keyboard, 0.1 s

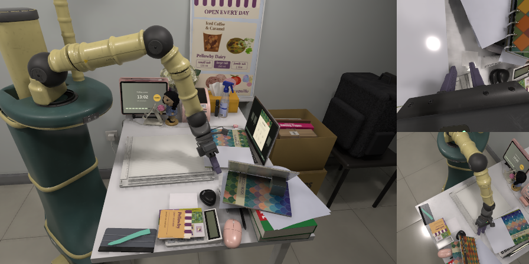R 105 644 717, 41 82 -40, 14 -49 -86, 30. Camera 670, 2 55 84, 100 -5 0

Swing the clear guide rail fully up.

> r2 s1
